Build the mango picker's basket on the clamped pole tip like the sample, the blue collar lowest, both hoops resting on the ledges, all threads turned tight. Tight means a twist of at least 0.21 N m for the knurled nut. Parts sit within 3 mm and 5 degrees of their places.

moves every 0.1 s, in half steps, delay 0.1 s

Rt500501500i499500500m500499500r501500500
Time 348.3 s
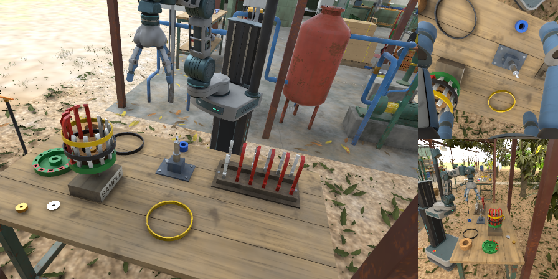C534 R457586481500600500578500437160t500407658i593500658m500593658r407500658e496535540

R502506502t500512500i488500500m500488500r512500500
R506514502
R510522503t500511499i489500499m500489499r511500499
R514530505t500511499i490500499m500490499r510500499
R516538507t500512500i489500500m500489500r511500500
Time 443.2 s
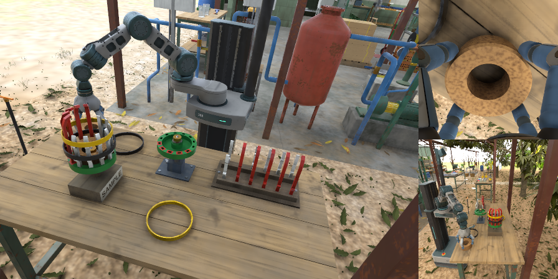C534 R383668507500600500407500537107t500437657i564500658m500563657r438500658e434561537

hold
R500488500
R500464500
R512442493
R535434482
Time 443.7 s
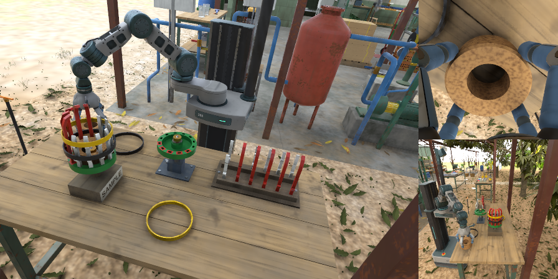C534 R383663507500600500407500537106t500437657i563500657m500562658r438500658e435559537

R562434466e552460507
R586438455
R601444450
R607450446
R607452446
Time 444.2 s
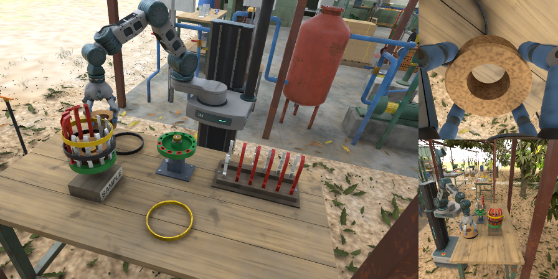C534 R403646497499600500407499537106t500437657i563500657m500562658r438500658e450548539

R607452446
R607452446
R609452446
R609452446
R607452444
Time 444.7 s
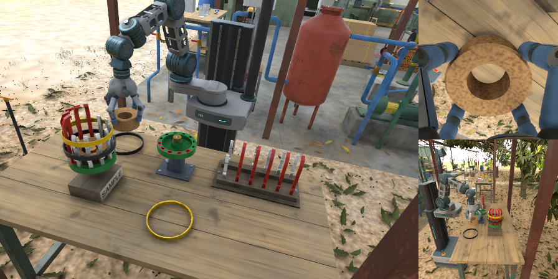C534 R432633483499600500407499537106t500437657i563500657m500562658r438500658e466539539

R607452444
R607452444
R609456446
R609460444
R607470444e516504469
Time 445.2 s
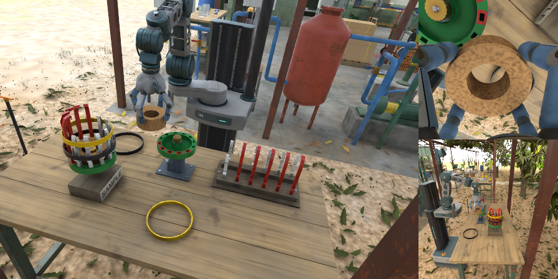C534 R461621468499600500407499537106t500437657i563500657m500562658r438500658e475536537

R605488446
R588506459
R562522468
R535524482
hold
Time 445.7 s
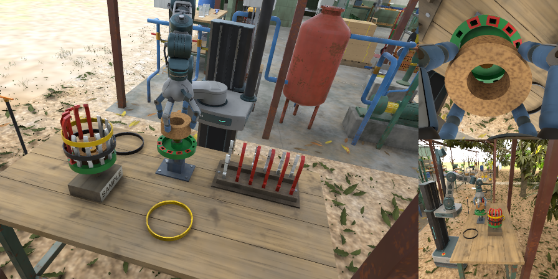C534 R484621457499600500407499537106t500437657i563500657m500562658r438500658e480537527

hold
hold
hold
R500500500
R500502500
R500514498
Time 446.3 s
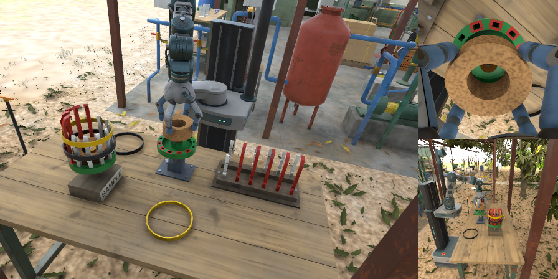C534 R485622457500600500407500537106t500437657i563500657m500562658r438500658e480537526

R498526498
R498536500
R500536500
R500522500
hold
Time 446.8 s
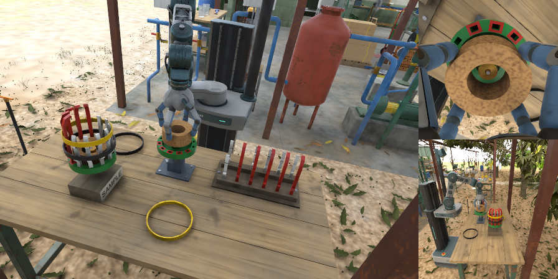C534 R484629457500600500407500537106t500437657i563500657m500562658r438500658e480538524

hold
hold
hold
R502504500
R502508500
R500510500
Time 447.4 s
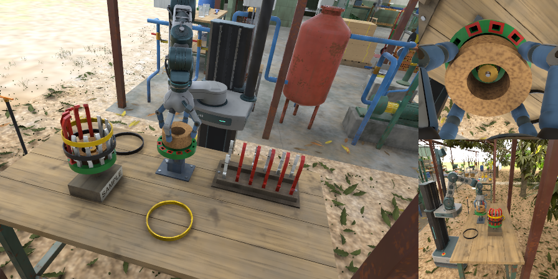C534 R485630457500600500407500537106t500437657i563500657m500562658r438500658e480538524

R500510500
R500510500i487499500m499486499r514499499
R500510500t500509501i487499500m499486499r514499499
R500510500i487499500m499486499r514499499
R500510500t500509500i487499499m499486499r514499499
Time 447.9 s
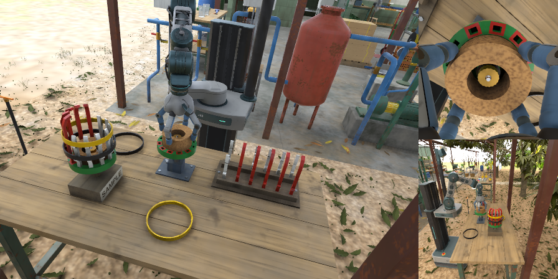C534 R485633457500600500407500537106t500437657i563500658m500562658r438500658e480538522

R500510500i487499500m499486499r514499499
R500510500i487499499m499486499r514499499
R500510500i487499499m499486499r514499499
R500508500i487499499m499486499r514499499
R500506500i487499499m499486499r514499499
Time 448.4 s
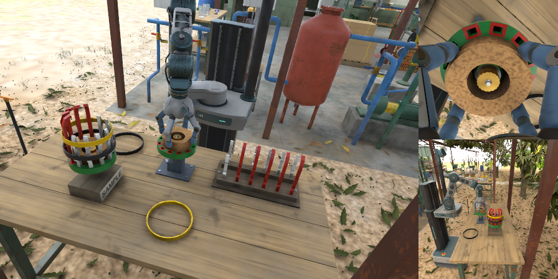C534 R485636457500600500407500537106t500437658i563500658m500562658r438500658e480539521

Ri487499500m499486499r514499499
Ri487498499m499486499r514499499
R500500500i487498499m499486499r514498499
Ri494498500m499486499r506498500
Rt500503501i498499501m499493501r502499501
Rt500494503i524499500m499503503r477499500
Rt500478502i546500490m500520503r460500495
Rt500474499i549500485m500525500r450500485
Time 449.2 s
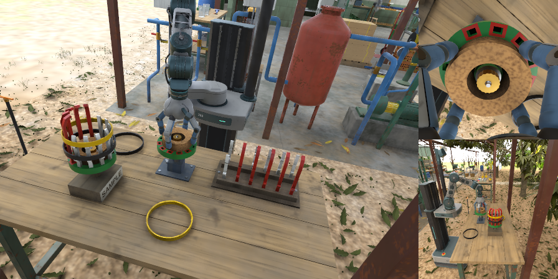C534 R485637457500600500407500537109t500435659i568500659m500563659r433500659e480539521

Ri534500484r459500480
Rt500489498i518500489m500515497
Rt500495499i509500494r488500491
Ri506500495r496500497
Rt500506500m500495500r498500498
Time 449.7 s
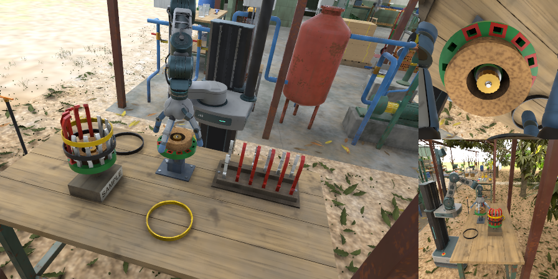C534 R485637457500600500407500537160t500407658i620500641m500592658r378500640e480539521

R500494500t500512500i502500498m500488500
R500488500t500511500
R500480500t500511499m500490499
R500476500t500511499m500490499
R502472500t500511500m500489500
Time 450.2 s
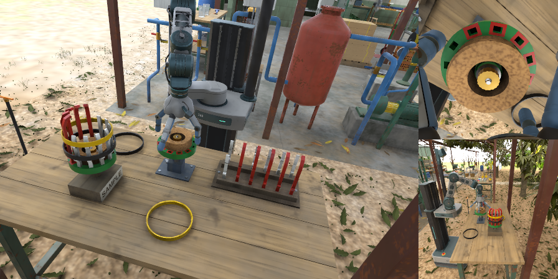C534 R485634457500600500407500537141t500420658i624500639m500581658r376500638e480538522

R504470498500498500500t500512500m500489500
R508470498500494500500t500513500m500488500
R512474497500490500500t500512500m500489500
R520478495500484500500t500512500m500489500
R526482494502478500500t500512500m500488500
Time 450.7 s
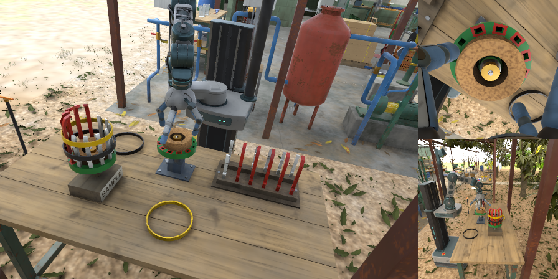C534 R486627456500600499406500533104t500440657i624500639m500564658r376500638e481537524

R532486492502474500500t500512500m500488500
R538490492500472500500t500512500m500488500
R543494489500470500500t500512500m500488500
R545498489500468500500t500505500m500487500
R547500489500466500500m500498500
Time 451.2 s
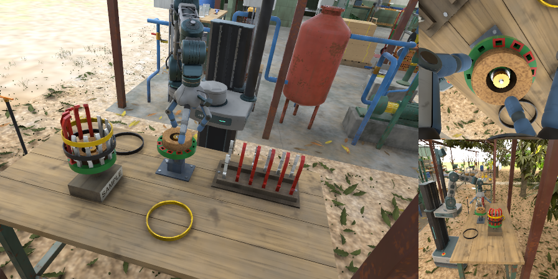C534 R495623454500600500400500509068t500460658i624500639m500546658r376500638e483537522

R547500489500468500500t500505499i499500500m500494498r501500501
R547500489500470500500t500502500i501500499m500496500r500500501
R549502489500470500500t500502499i499500500m500494499r501500501
R548504491500470500500t500504499i495500504m500490498r505500504
R547504489500470500500t500501500i501500500m500499500r499500500
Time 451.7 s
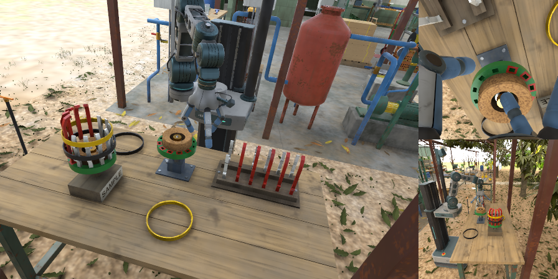C534 R508623451500600500402500480054t500464657i624500638m500537657r376500638e487538517

R547504489500470500500t500498501m500502501
R547504489500470498500t500497501e515512479
R547502489500472498500
R546502491500472500500
R547504487500470500500
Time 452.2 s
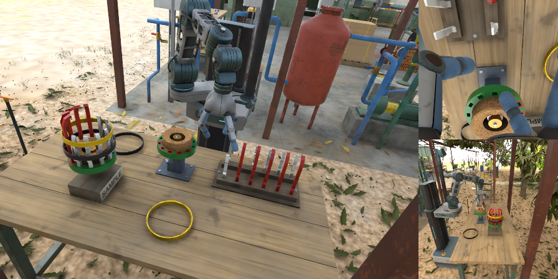C534 R521624449500600500412500453053t500464657i624500638m500536657r376500638e492540512

R547504487500470500500
R545504489500470500500
R547504489498470500500
R545504489500472498500
R539502490500474498500
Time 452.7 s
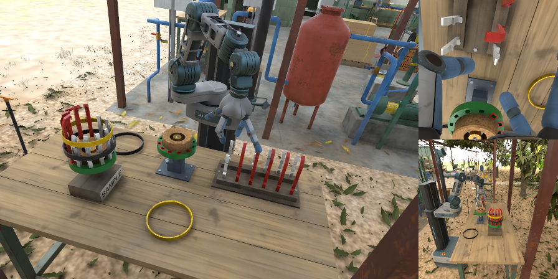C534 R534626446499600500428499431054t500464657i624500638m500536657r376500638e499541506

R533504490500478500500
R531504490500480500500
R528502492500482500500
R522502493500486500500
R518502495498488500500
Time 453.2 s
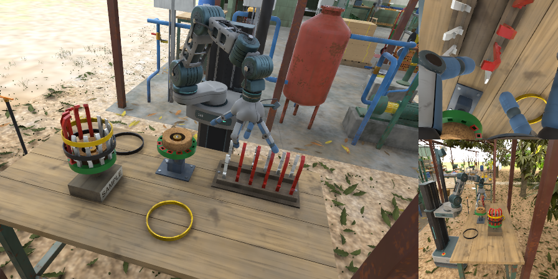C534 R543626443500600500444500417054t500464657i624500638m500536657r376500638e504543501

R512502495498490500500
R506500498
hold
hold
hold
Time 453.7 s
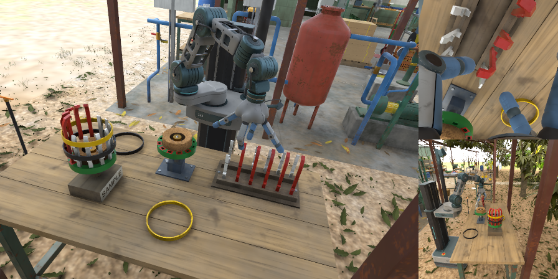C534 R546627442499600500450499413054t500464657i624500638m500536657r376500638e506543500

R500516504t500505500m500495500
R500534504
R500548500500502500500t500505500m500495500
R498550494t500505500m500495500
R497544490t500505500m500495500
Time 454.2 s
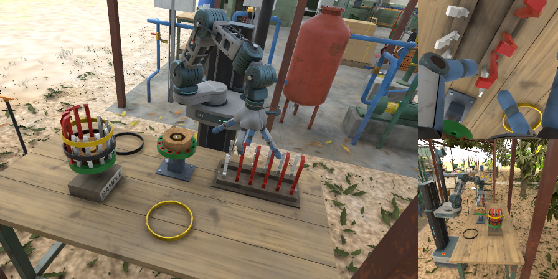C534 R546634442499600500449499414043t500469657i624500638m500531657r376500638e507545499

R495534486t500505500m500495500
R497518490t500505500m500495500
Rt500505500m500495500
R500500500t500505500m500495500
Rt500505500m500495500
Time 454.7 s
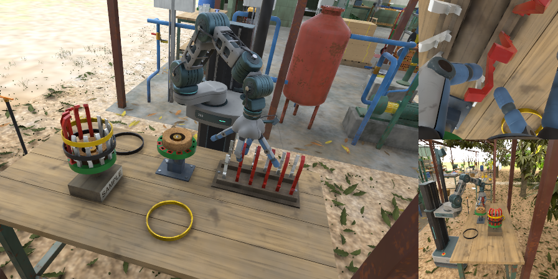C534 R545640440499600500449499414027t500477657i624500638m500524657r376500638e508547495

Rt500505500m500495500
Rt500505500m500495500
Rt500505500m500495500
Rt500505500m500495500
Rt500505500m500495500
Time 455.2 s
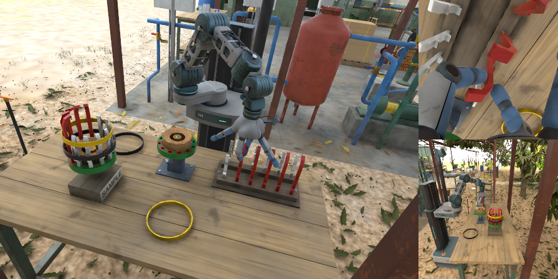C534 R545640440499600499449499414012t500485658i624500638m500516658r376500638e508547495

Rt500505500m500495500
Rt500502500m500499500
Rt500505497i499500501m500491495r502500501
Rt500509494i495500504m500483490r505500504
Rt500512492i493500506m500478486r507500506
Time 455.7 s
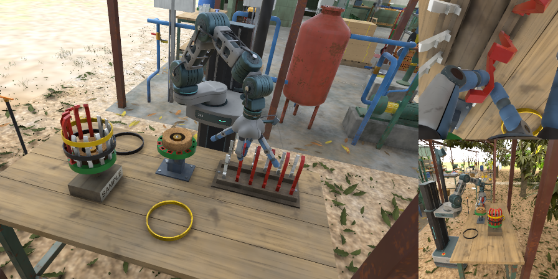C534 R545640440499600499449499414005t500490657i624500638m500514658r377500639e508547495

Ri493500506r507500505
Rt500508496i493500505m500485492r507500505
Rt500504499i493500505m500491496r507500505
Rt500504498i493500505r507500505
R500496500i493500505r507500505
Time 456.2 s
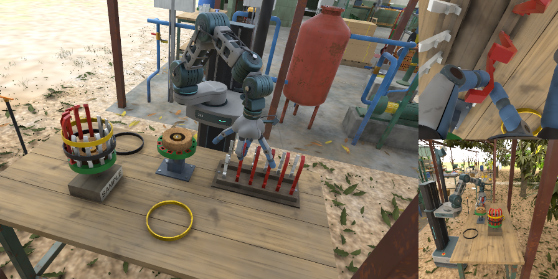C534 R545640440499600499449499414004t500490657i613500647m500513657r387500647e508547495

R500476500i493500505m500490495r507500504
R498454498i493500504r507500504
R491436486502504498500i496500502r508500504
R478430471502512498500
R453432453500522500500t500506497i497500502m500489494r505500503
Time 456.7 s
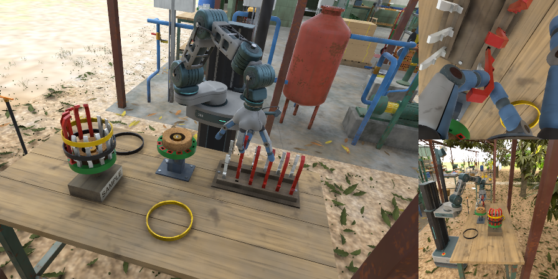C534 R544630438500600500447500415004t500489657i603500653m500512657r398500653e507545497

R430436442500530500500t500507497i496500502m500487493r504500502e477508479
R411442447502532500500t500508496m500485492
R397446460500532500500t500510495i499500500m500483490
R391450478500530500500t500511494i499500500m500482489
R387454495500530502500t500512493i498500501m500480487
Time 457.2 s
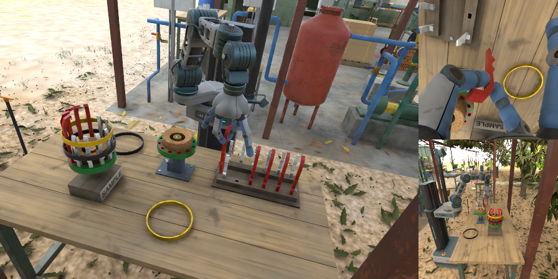C534 R523613426501600500426500432003t500490657i600500655m500512657r403500656e499545494

R384458505500530502500t500508496i497500501m500486492
R385460515500528500500t500506497m500488494
R383468525500530500500t500505498m500490495
R386474535500532500500t500504498m500491495
R393482548500534500500
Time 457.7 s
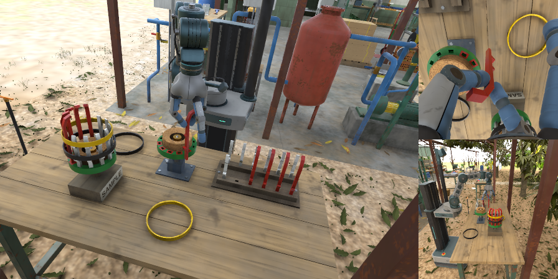C534 R491603429501600500411500455004t500490657i597500656m500512657r403500656e487542500

R399492562502536500500
R418504577502536500500e466490572
R443512583500534500500t500506497m500490494
R468514576500526502500t500505497m500491495
R489512555502516502500t500506497m500489494
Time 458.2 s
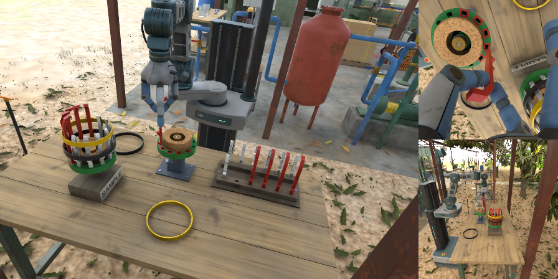C534 R469603448501600499401501486004t500490657i597500656m500512657r403500656e477539517

R498508528502508500500t500507496i501500500m500486492
Rt500506497m500488494
Rt500504498m500491495
R502500498i499500500
hold
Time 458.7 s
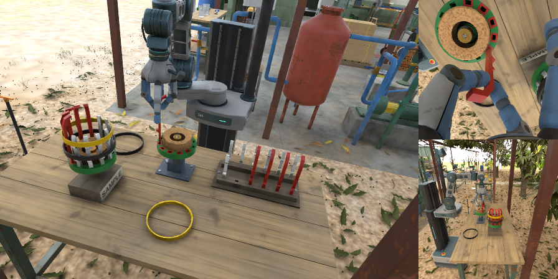C534 R469605453501600500400501491004t500490657i598500656m500512657r403500656e477537525

hold
R500502500
R498506502
R498508502
R498510502
R500510500
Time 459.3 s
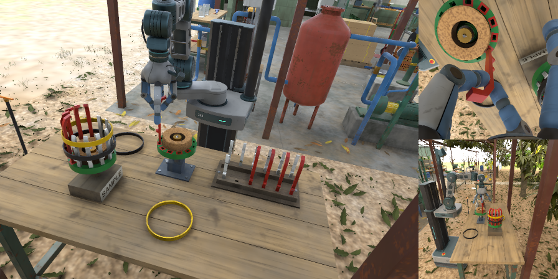C534 R468606453501600500400501491004t500489657i596500656m500512657r403500656e477537524

R500510500
R500510500
R500510500
R502510500
R502510500
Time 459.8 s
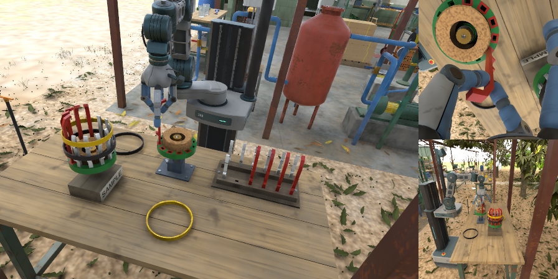C534 R468609453501600500400501491004t500489657i596500656m500512657r403500656e477537524

R502510500
R500510500
R500508500
hold
hold
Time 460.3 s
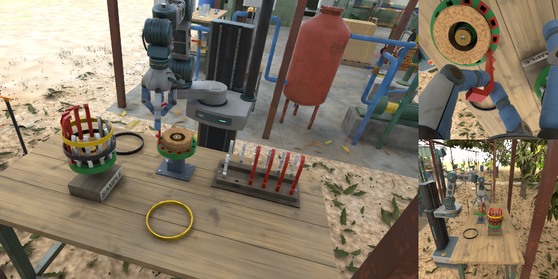C534 R469611453500600500400501491004t500489657i596500656m500512657r403500656e477537524

hold
Rt500502499m500495498
R500498500500498500500t500501500m500499500
R500498500500496500500t500498500m500502500
R500498498500496500500t500496500m500504500
R500498498500496500500t500488500i508500496m500511500r492500496
R502498500t500477500i517500490m500522500r486500492
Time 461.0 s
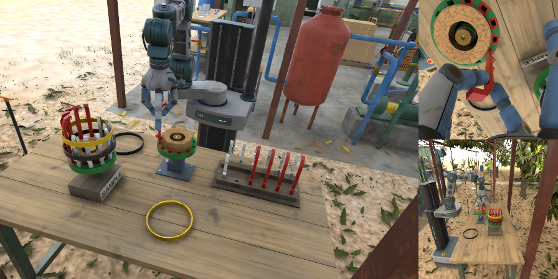C534 R469611453500600500401500489009t500487657i596500656m500515657r403500656e477537524

R502494502i516500491m500519500r481500489
R502488502t500488500i517500488r485500491
R504484502i512500491r489500492
R506482502i509500493r492500493
R506482502i505500496
